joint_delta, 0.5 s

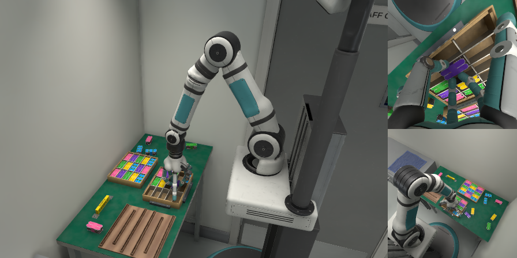R joints 10 27 135 -1 18 -5, 411 -60 39, -1 0 -100, 100 -8 -1, 27, tips 0 -25 146, 107 -35 134, 12 16 145, -12 16 145, -110 -36 132. Torso joints 684. Base. Camera 144 918 917, 17 -84 -51, -97 -22 4

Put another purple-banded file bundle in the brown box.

R514473497502535527510t500498500i503499497m504505501r497505501l498500498 B500500500
